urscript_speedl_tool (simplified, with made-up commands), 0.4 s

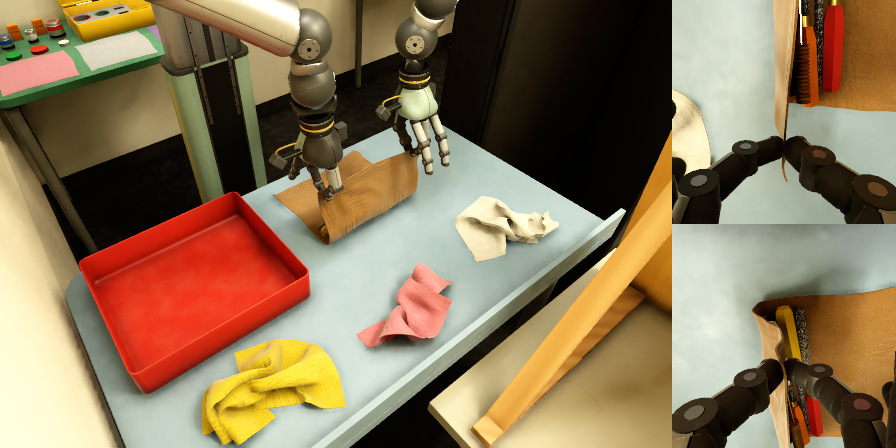R -31 588 683, 6 100 4, -60 0 80, 0, tips 0 -9 145, 23 84 143, 0 6 148, -23 77 145. L 152 585 814, 5 100 -7, -57 9 82, 0, tips 0 9 144, 23 -78 145, 0 -6 145, -23 -77 145. Base. Camera 714, -1 70 71, 100 2 0

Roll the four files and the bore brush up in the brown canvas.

right: speedl(in_tool([0.000, 0.009, 0.006, 0.01, 0.00, 0.00]), a=5)
right: rq_move(255)
right: set_thumb([0.000, 0.000, 0.000])
right: set_index([0.000, 0.000, 0.000])
right: set_middle([0.000, 0.000, 0.000])
right: set_ring([0.000, 0.000, 0.000])
left: speedl(in_tool([0.001, 0.017, 0.005, 0.03, 0.00, 0.00]), a=5)
left: rq_move(255)
left: set_thumb([0.000, 0.000, 0.000])
left: set_index([0.000, 0.000, 0.000])
left: set_middle([0.000, 0.000, 0.000])
left: set_ring([0.000, 0.000, 0.000])
set_base([0.000, 0.000, 0.000])
